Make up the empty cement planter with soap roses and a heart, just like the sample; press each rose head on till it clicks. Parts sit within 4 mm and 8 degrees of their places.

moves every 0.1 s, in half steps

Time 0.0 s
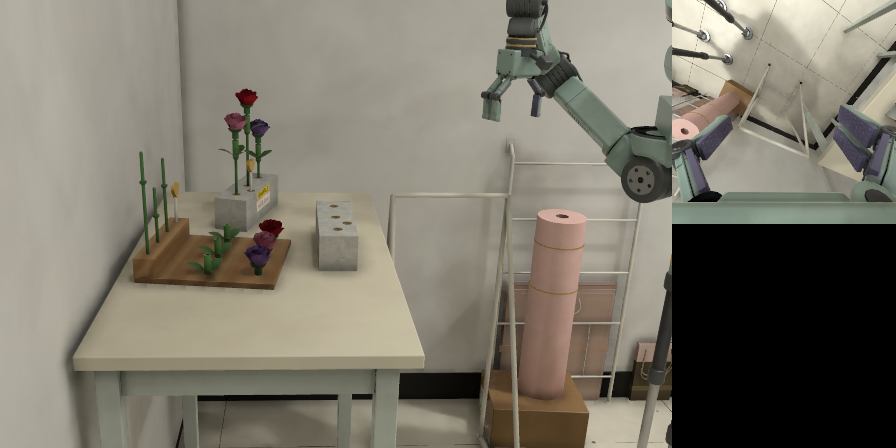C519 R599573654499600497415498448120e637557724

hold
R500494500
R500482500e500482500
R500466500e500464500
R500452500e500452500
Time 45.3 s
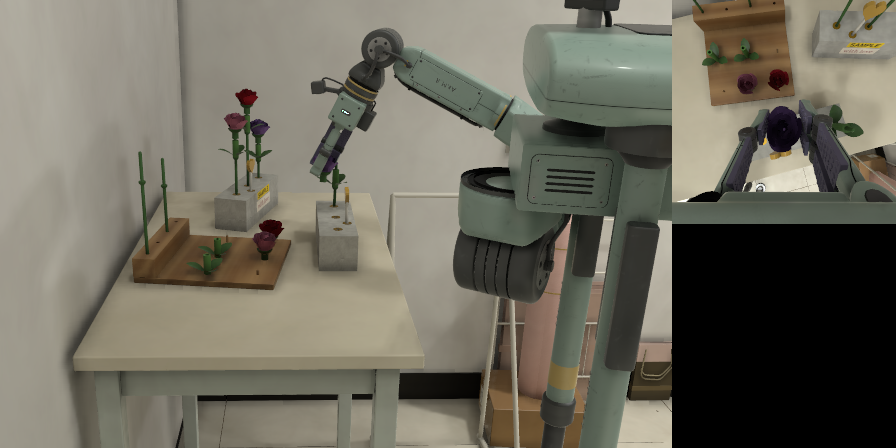C519 R498585598457590509521500598037e599572563

R561456577
R554460570
R542470552
R527480533500502500500
R510492515
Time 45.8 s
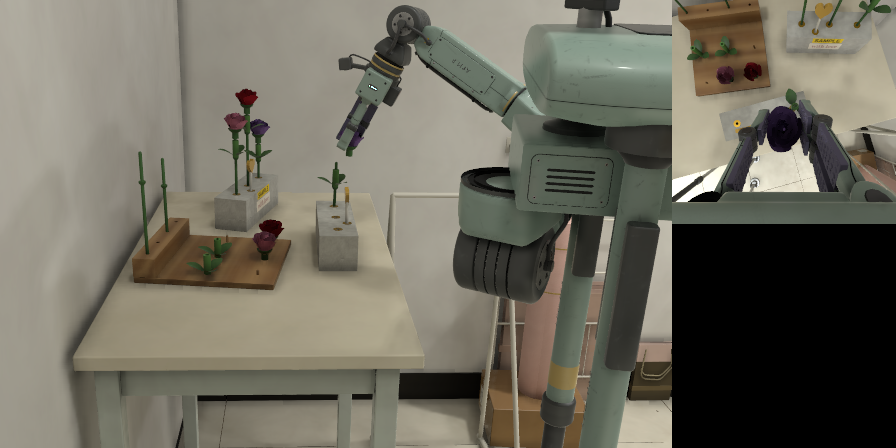C519 R509576611456590509521501598037e599568562

hold
R500500500
hold
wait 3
R489502509
R479502519
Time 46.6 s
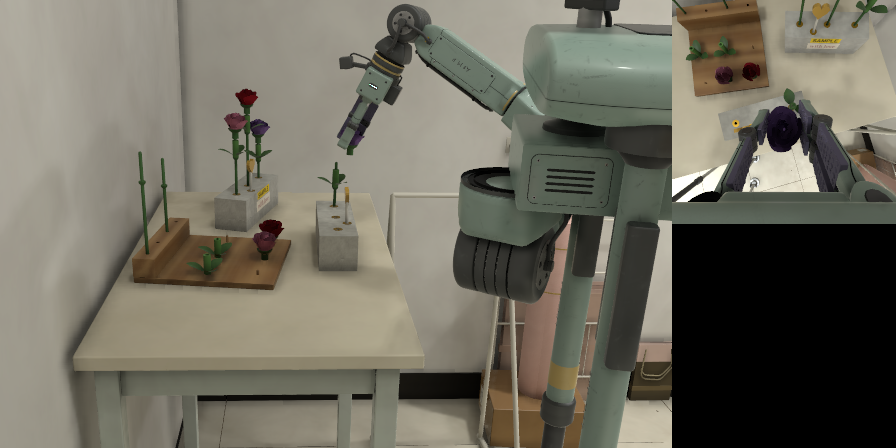C519 R508576612457590509522500598037e599568563

R467504527
R467506529
R476512521503500501500
R491518508
R500518500
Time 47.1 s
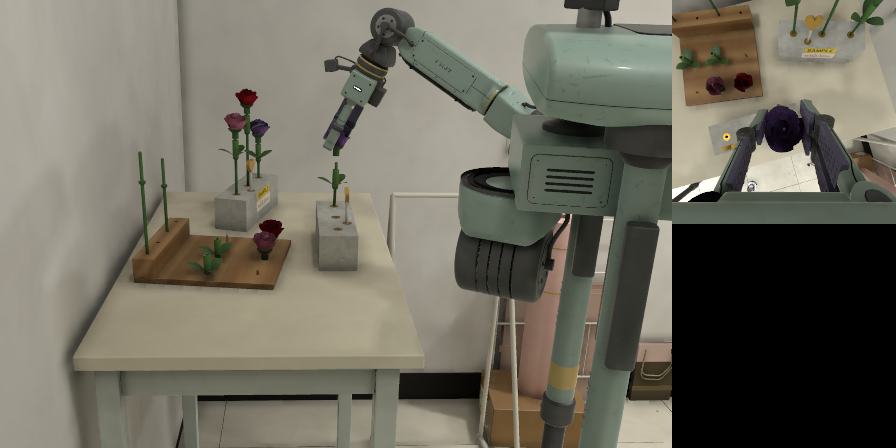C519 R502579618457590510521500598040e592568565

R502516499
R500514500
R500512500
R500510500
R500508500
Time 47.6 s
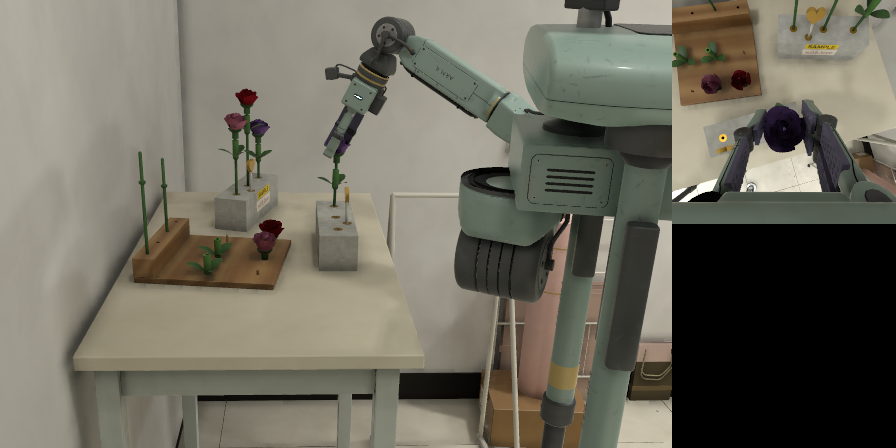C519 R502582618457589510522500598044e594570565

hold
R500502500
hold
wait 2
R496504501502500499500
R494508502503500498500
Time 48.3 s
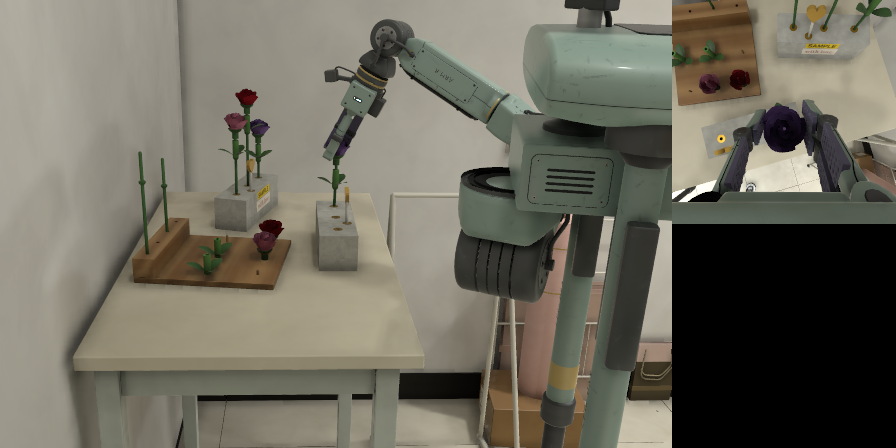C519 R501584618457590511522499598045e594571565

R494514502503500498500
R498520501
R501522502
R501526502
hold
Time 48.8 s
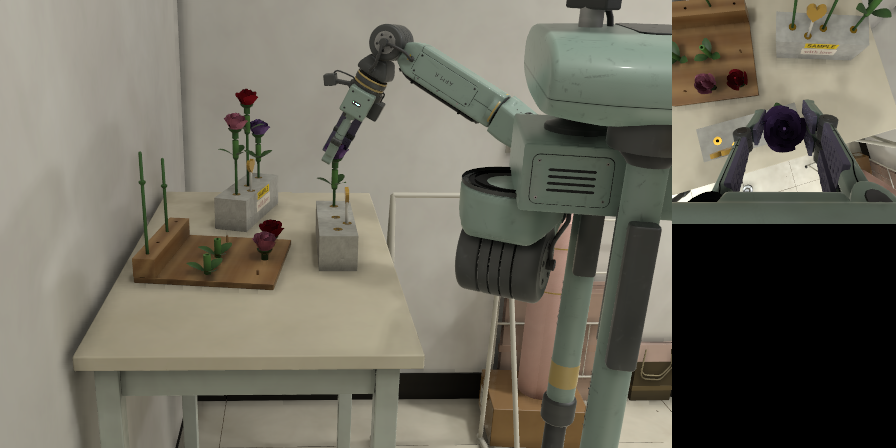C519 R501585618457589513522497598045e594572565

hold
hold
R498518504498500497500
R499510506501500497500
R501500504502500496500
R503494505504500495500
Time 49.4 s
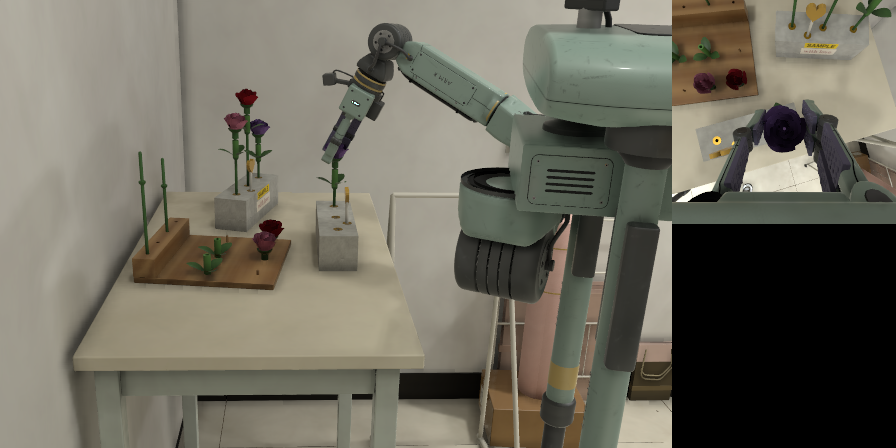C519 R501585618458590513521496598045e594571565

R502492503
hold
hold
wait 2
R503500505502500499500
R504502507500500500500
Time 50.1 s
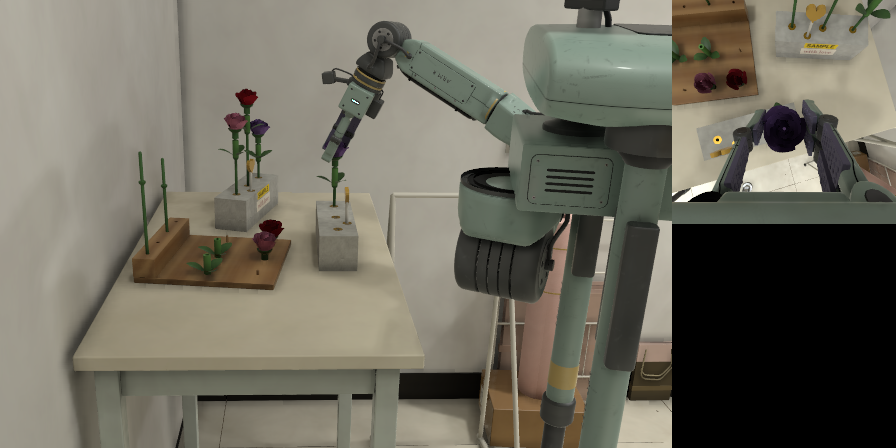C519 R501584618458590512521497598045e593570565

R506504506
R505506504
R502506503
R502504503502502496507
hold
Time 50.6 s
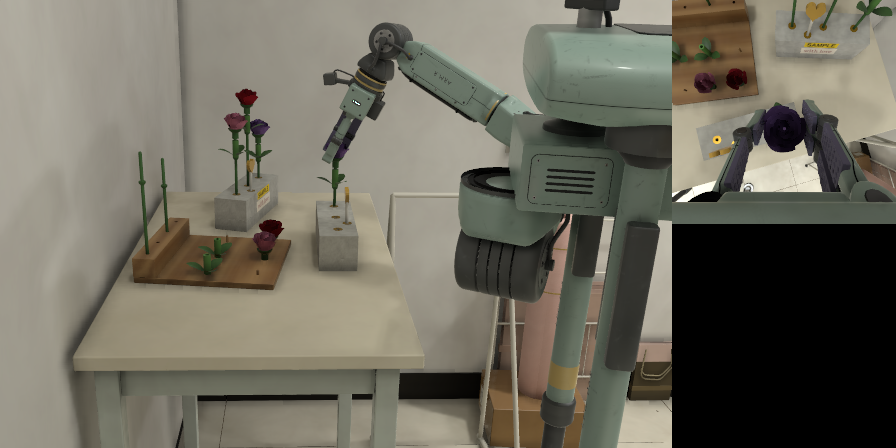C519 R501585619458590512521498598046e593571565

R502500503502500499510
R501500502
hold
hold
R500500500
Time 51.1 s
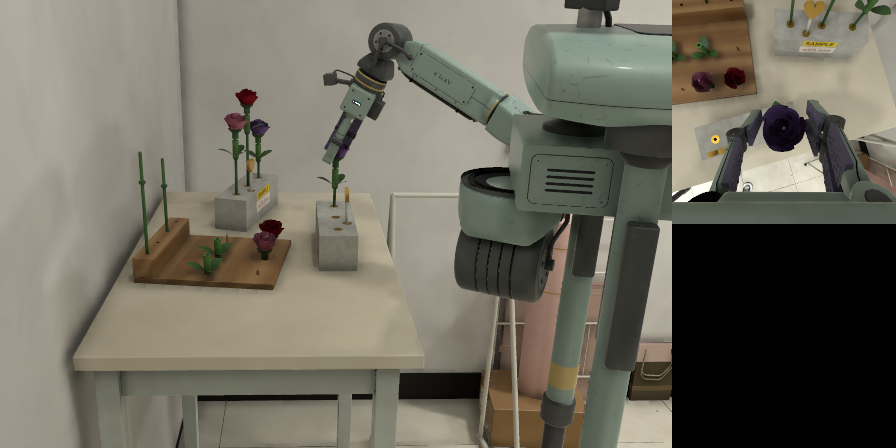C519 R502585619458590512521497598056e594571565

hold
hold
R500500500500500500495
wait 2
R500500500500500500515
hold
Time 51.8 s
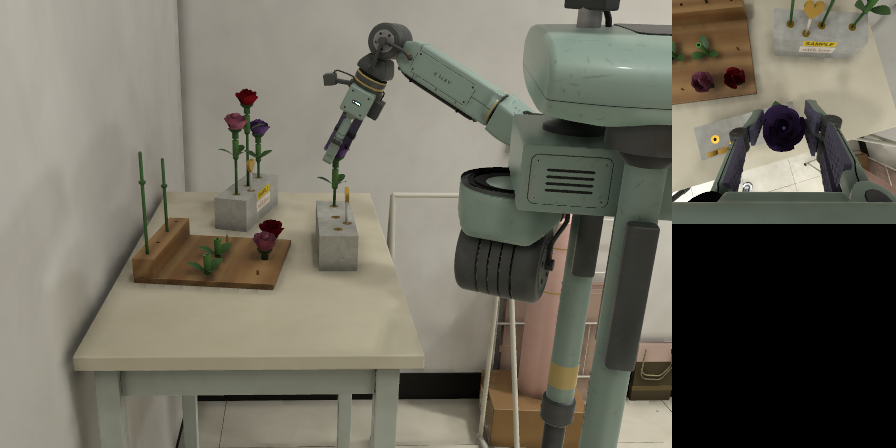C519 R502585619458590512521497598053e594571565

hold
hold
hold
hold
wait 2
R502486499
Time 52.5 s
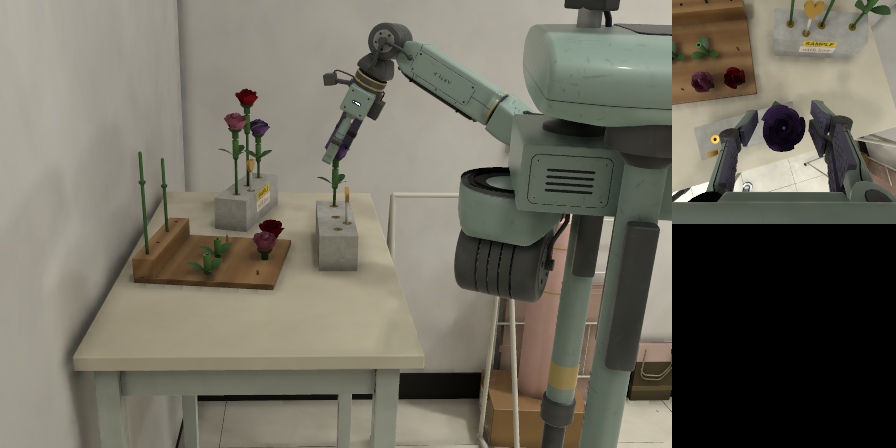C519 R502585619458590512521497598066e594571565

R503468498
R505444497
R506430494
R488440479500502500500
R467464462500504500500
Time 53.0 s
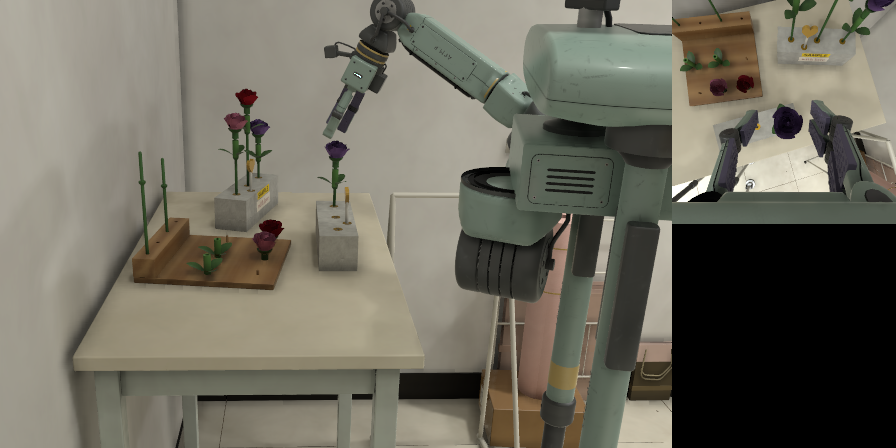C519 R501571616458590513522497597066e591563565

R444486441500506500500
R429496427500508500500
R422502420499510503500
R422502420499510503500
R423502421498508501500
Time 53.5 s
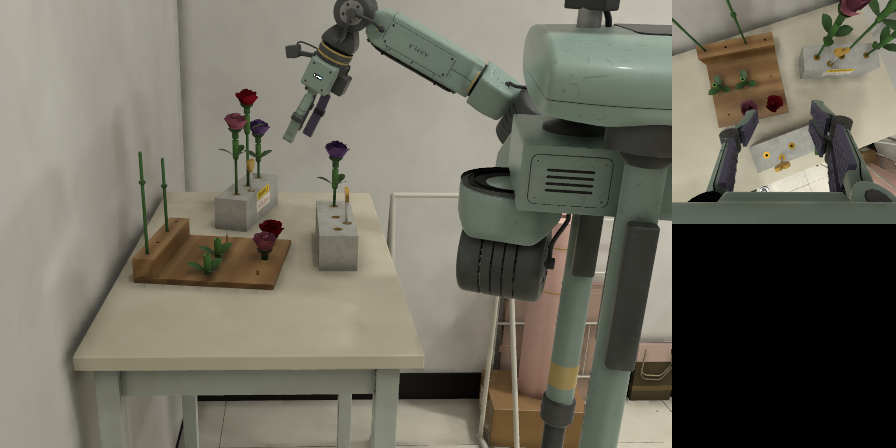C519 R482570596459590516530497595066e586558565

R422502420498508501500
R422504420498508501500
R422504420498508501500
R422502420499508503500e433492508
R423502421501508502460e424504512
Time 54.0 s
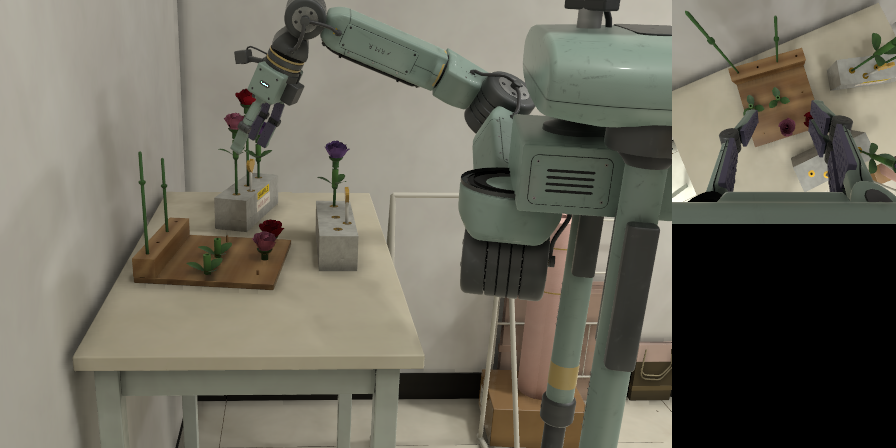C519 R462571575459589519538498593066e572552566

R423502421498508501460e421500507
R421500418498508501460e410502505
R422502420499508503465e410498498
R422504427499508503500e416490489
R421508447e410506491
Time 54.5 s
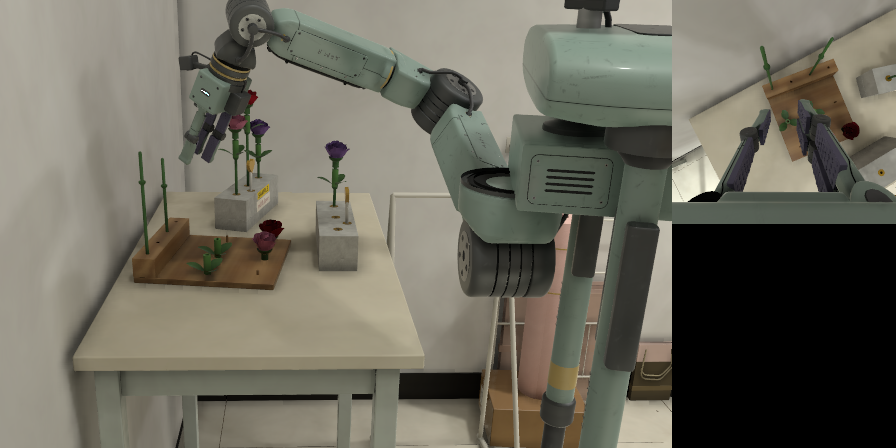C519 R442571554460589521544499590030e549551565

R421514469500504500500e412518491
R439518495e438518493
R460514508
R482506509
hold
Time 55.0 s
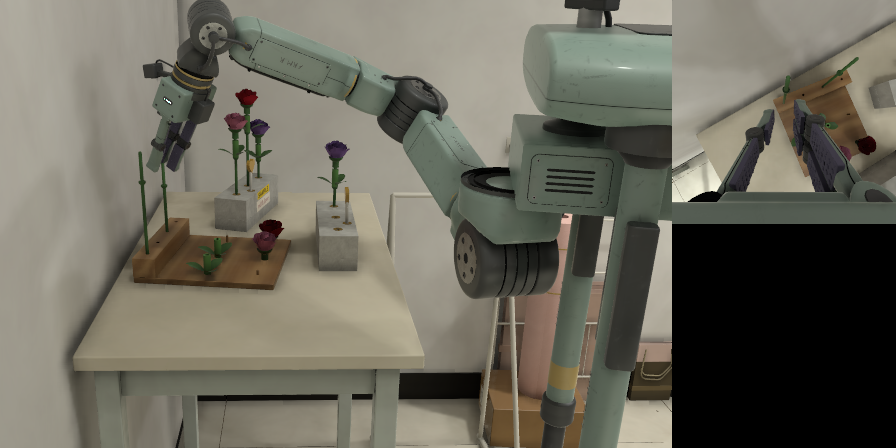C519 R430575553461589522546498589024e534554563

hold
hold
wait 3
R492502506
R484506513497500499500
R473512521
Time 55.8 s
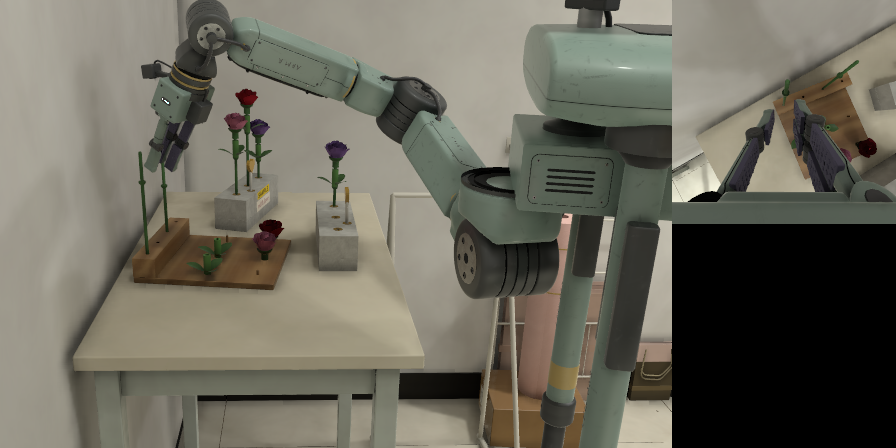C519 R429575554460589521545499589024e533555563

R466516525497500499500
R461518524
R463520520499500498500
R472518516
R479514512
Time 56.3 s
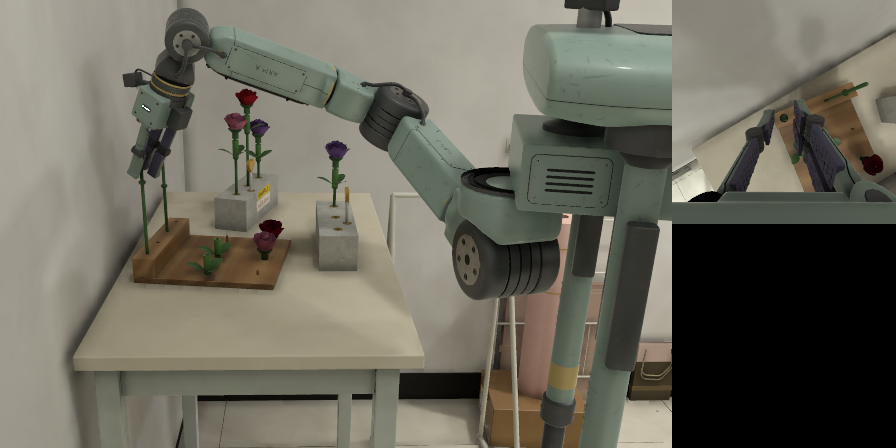C519 R420580560462590519545500589024e526557562

hold
R496502501
hold
R501500502501500502476
hold
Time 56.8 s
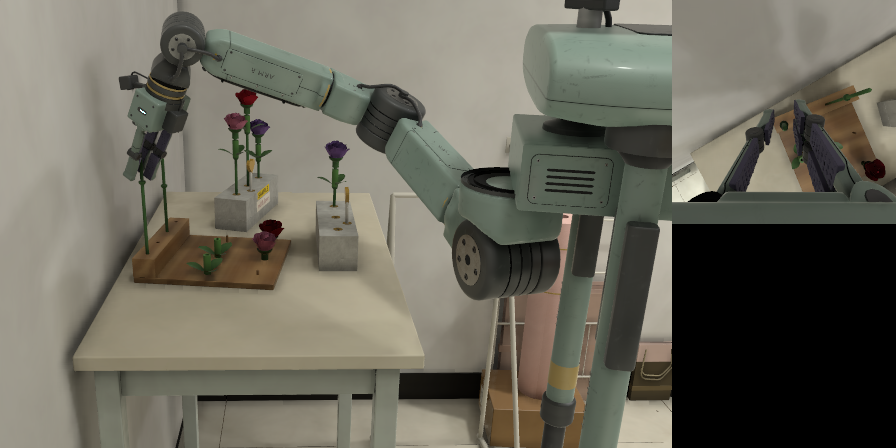C519 R418581561461590520545500589024e525558562

hold
hold
hold
hold
hold
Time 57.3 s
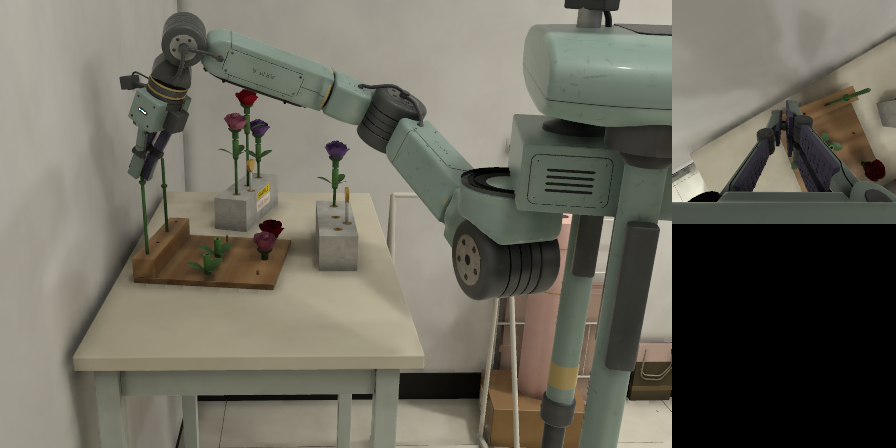C519 R418581561461590520545500589005e526558562

hold
hold
hold
R500486500
R500470500
R498446501
